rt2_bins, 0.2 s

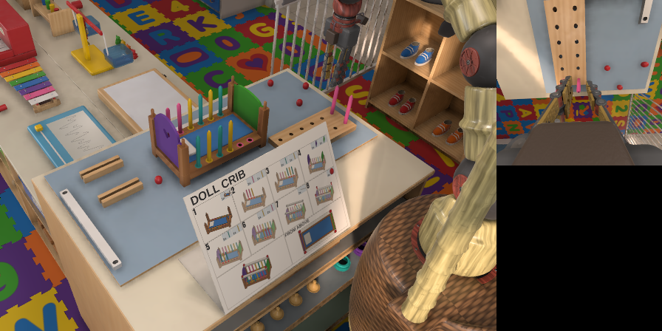R 673 -207 186, 0 1 -100, 100 9 0, 30. Base. Camera -225 736 1037, 58 -42 -70, -55 -84 5

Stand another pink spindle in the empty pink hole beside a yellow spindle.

0 128 108 113 129 128 128 197 128 128 128
